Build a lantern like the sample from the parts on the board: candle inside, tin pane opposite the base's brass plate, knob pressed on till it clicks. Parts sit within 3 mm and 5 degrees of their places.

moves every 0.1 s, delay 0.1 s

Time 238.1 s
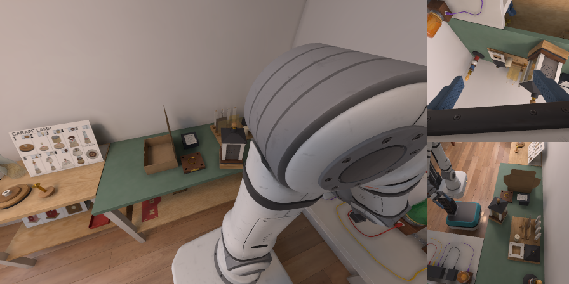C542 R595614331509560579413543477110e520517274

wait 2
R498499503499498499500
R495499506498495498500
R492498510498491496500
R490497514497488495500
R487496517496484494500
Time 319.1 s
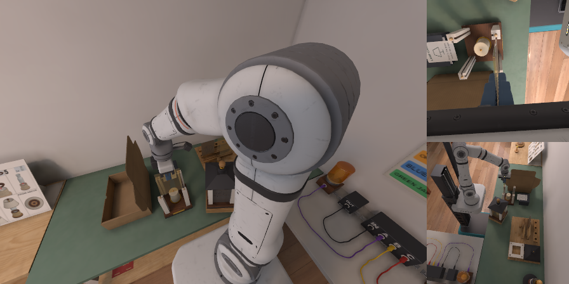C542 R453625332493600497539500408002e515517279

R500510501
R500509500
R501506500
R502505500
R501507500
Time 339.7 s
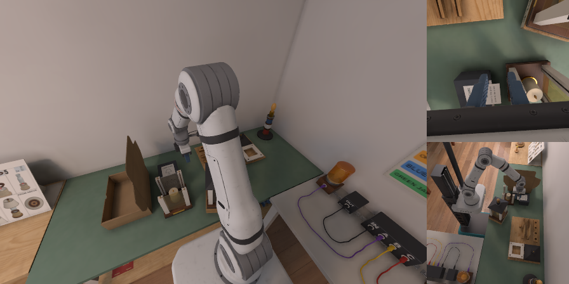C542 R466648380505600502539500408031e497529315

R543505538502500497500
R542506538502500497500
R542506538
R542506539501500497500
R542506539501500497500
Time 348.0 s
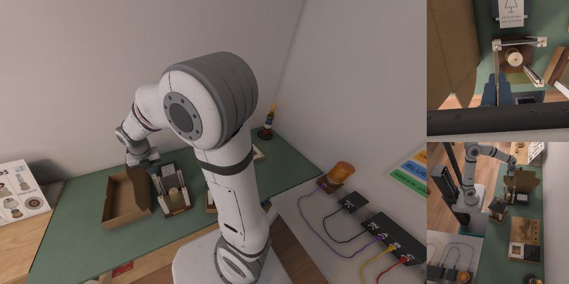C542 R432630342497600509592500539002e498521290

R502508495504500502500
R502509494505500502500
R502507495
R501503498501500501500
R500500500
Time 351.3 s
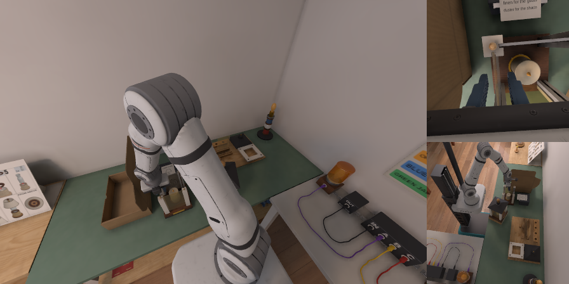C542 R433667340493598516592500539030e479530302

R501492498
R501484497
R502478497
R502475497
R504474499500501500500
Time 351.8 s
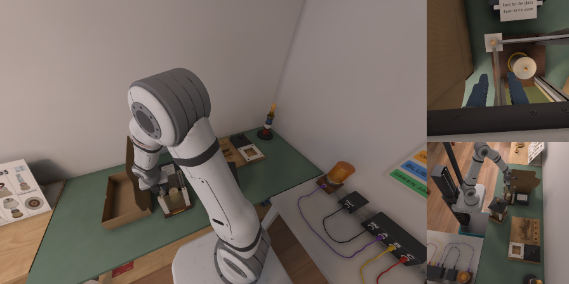C542 R433661339493598516592500539030e483528299

R506473503500503500500
R514477516500507500500
R522483528500512500500
R530490538500516499500
R534493543500519499500
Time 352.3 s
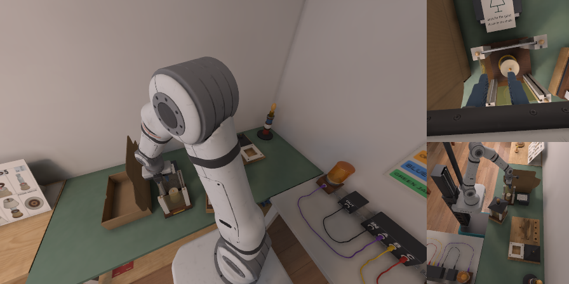C542 R440649346495598517596501527030e493523295

R536496546500520500500
R537498546500520500500
R537501546500520499500
R536501546501520499500
R536502546501520500500
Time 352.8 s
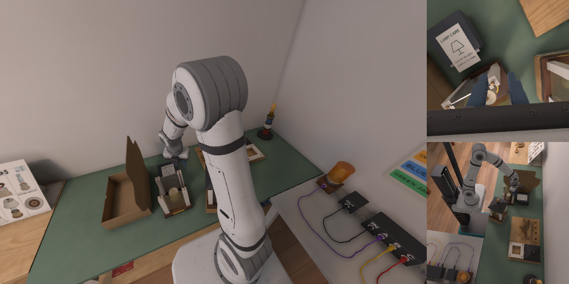C542 R459647369501599517600500493030e497524304

R536503545501520500500
R536504546500520499500
R536504546500520499500
R536504546501520499500
R536504545501520500500
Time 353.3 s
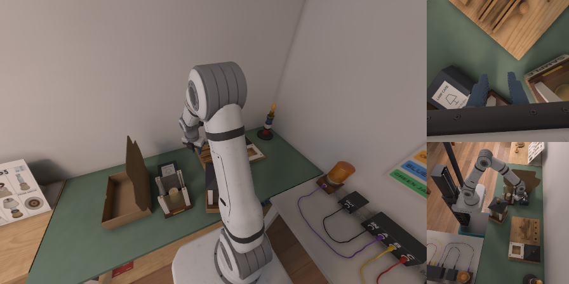C542 R477649392507599515591500459030e501529317

R535504545501520500500
R535505546501520500500
R536505545500520499500
R536505545500519499500
R535505545501519499500
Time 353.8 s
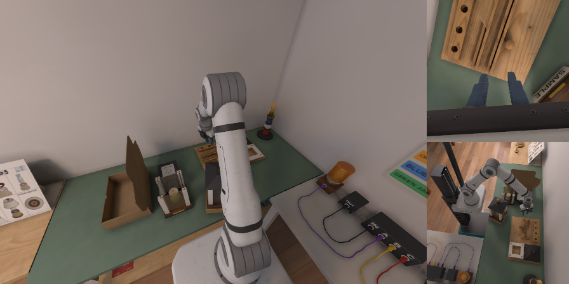C542 R495651415512599512571500430030e505538333

R535506544501519500500
R534506542501519500500
R532507540500518500500
R525507531500514499500
R517507521501510500500
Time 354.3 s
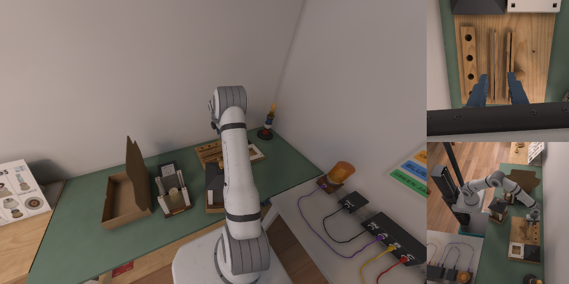C542 R512655437516599507545500411030e511551349

R508503511501505500500
hold
hold
hold
hold
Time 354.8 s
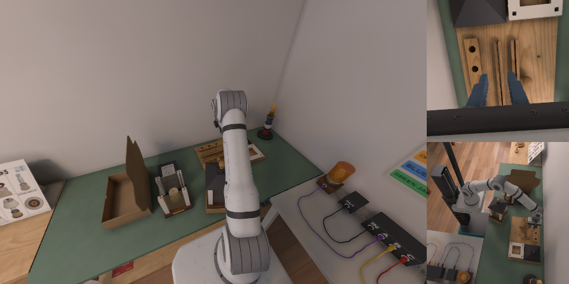C542 R516656441516598507539500408030e513557354

hold
R502508500
R503517501
R505525501500500499500
R504526502
R504523501
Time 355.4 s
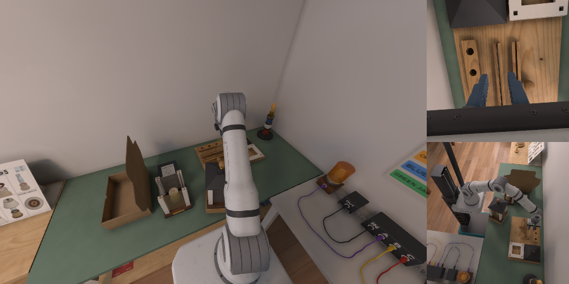C542 R517663441517598507539500408030e513559355

R503518501
R502513501
R502510501
R501506500
hold
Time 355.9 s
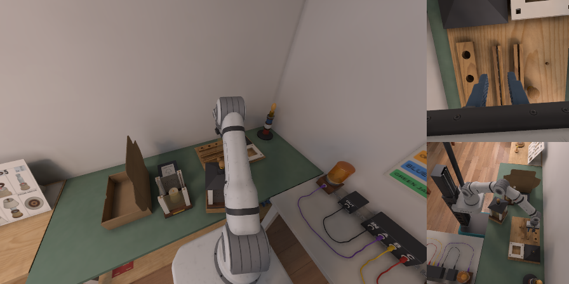C542 R518671442517598507539500408030e514564359

hold
R500499500500500500470
hold
hold
hold
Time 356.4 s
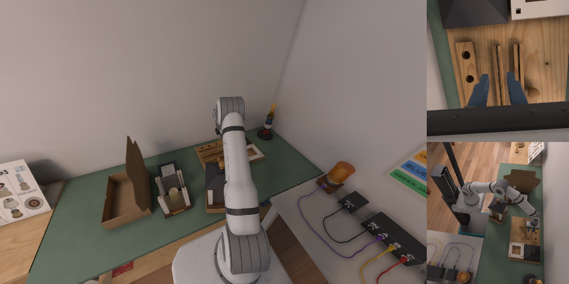C542 R518671442517598507539500408023e514564359

hold
R500500500
hold
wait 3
R500493500
R500486500
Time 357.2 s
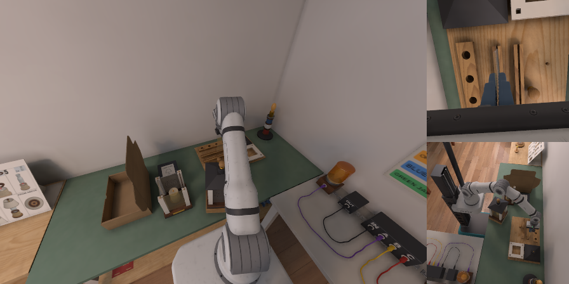C542 R518671442517598507539500408002e514564359

R500480499500499500500
R499479497500498500500
R493476489500494501500
R486472479500490501500
R479470469499485501500
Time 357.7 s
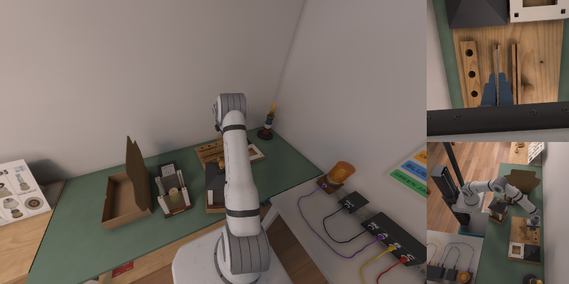C542 R518664441517598508541500409002e514558355

R475471464499482501500
R474474461499481501500
R474475460499480501500
R474476461499480501500
R473477461498480501500
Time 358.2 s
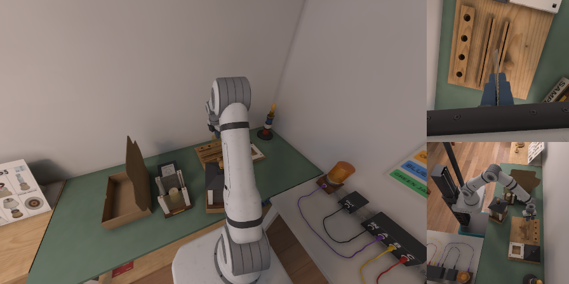C542 R505648423512599512568500427002e510541338

R473478461498481500500
R474479461498481500500
R474480461499480501500
R474480461499480501500
R474480461498480501500
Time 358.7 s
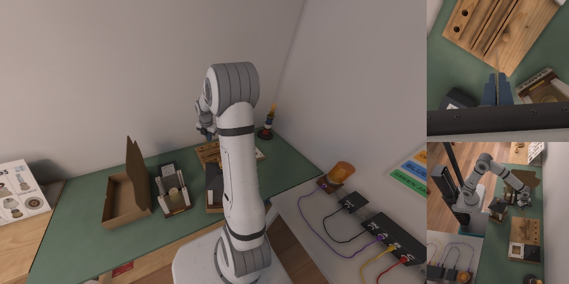C542 R492637403507599513589500454002e508529319

R473480460498481500500
R473481461498481500500
R474481460498480500500
R474482461498480501500
R474483461498480501500
